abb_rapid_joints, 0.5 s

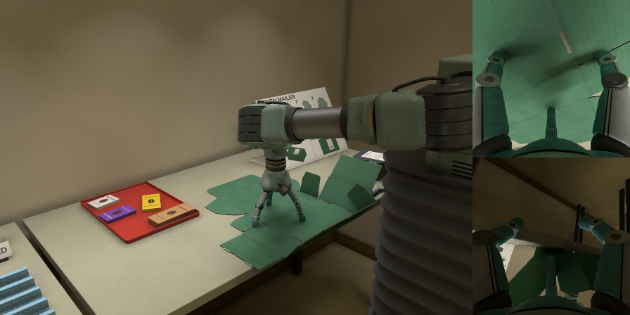R joints 25 62 -83 135 6 -66 19, 357 -202 775, 66 28 -70, -19 96 21, 94, tips 0 -56 147, 49 28 146, -46 26 147. L joints 81 16 -108 74 109 -80 -8, 547 79 795, 0 0 -100, 2 100 0, 142, tips 0 82 147, 70 -41 147, -71 -41 147. Torso joints 381. Base. Camera -221 874 1367, 72 -61 -33, -65 -76 -3
T_ROB_R: MoveAbsJ [25.4,61.6,-82.7,134.6,5.8,-65.9,18.8], vmax, fine, tool0;
T_ROB_R: g_MoveTo 93.8;
T_ROB_R: Set_thumb [0.0,-55.8,146.9];
T_ROB_R: Set_index [48.6,28.2,146.3];
T_ROB_R: Set_middle [-45.7,26.3,146.9];
T_ROB_L: MoveAbsJ [80.6,15.9,-107.8,74.2,109.5,-80.3,-7.7], vmax, fine, tool0;
T_ROB_L: g_MoveTo 142.1;
T_ROB_L: Set_thumb [0.0,82.3,146.8];
T_ROB_L: Set_index [70.3,-41.2,147.2];
T_ROB_L: Set_middle [-71.1,-41.0,146.9];
Set_torso [380.9];
Set_base [0.0,0.0,0.0];

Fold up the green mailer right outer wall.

T_ROB_R: MoveAbsJ [40.0,59.4,-83.2,139.2,38.5,-66.6,11.5], vmax, fine, tool0;
T_ROB_R: g_MoveTo 98.5;
T_ROB_R: Set_thumb [0.0,-55.4,146.8];
T_ROB_R: Set_index [48.7,28.1,146.2];
T_ROB_R: Set_middle [-51.7,28.3,145.9];
T_ROB_L: MoveAbsJ [79.4,15.8,-108.2,74.1,107.7,-79.2,-8.1], vmax, fine, tool0;
T_ROB_L: g_MoveTo 133.0;
T_ROB_L: Set_thumb [0.0,77.5,147.8];
T_ROB_L: Set_index [63.4,-36.0,149.3];
T_ROB_L: Set_middle [-65.3,-40.1,149.2];
Set_base [-0.1,0.0,0.0];
